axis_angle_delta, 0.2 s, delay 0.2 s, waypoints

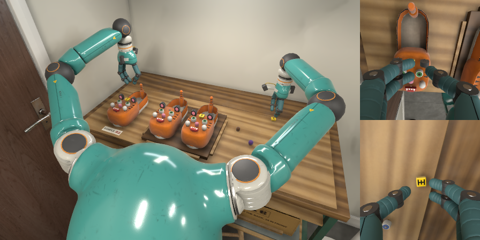R 618 -380 69, 0 0 -100, 100 4 0, 28, tips 0 -23 145, 12 22 147, -12 22 146. L 566 283 187, 0 1 -100, -19 -98 -1, 16, tips 0 17 146, 12 -16 147, -12 -16 146. Base. Camera -271 -163 678, 76 20 -62, 23 -97 -3

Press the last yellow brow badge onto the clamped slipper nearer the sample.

right position: 0.2 -0.2 -2.4; rotation: -0.09 -0.05 0.99 0.2; gripper: 2.8; thumb: 0.0 0.0 0.0; index: 0.0 0.0 0.0; middle: 0.0 -0.1 0.0
left position: 0.0 0.0 0.0; rotation: -0.54 0.23 -0.81 0.5; gripper: 1.5; thumb: 0.0 0.0 0.0; index: 0.0 0.0 0.0; middle: 0.0 0.0 0.0
base: 0.0 0.0 0.0
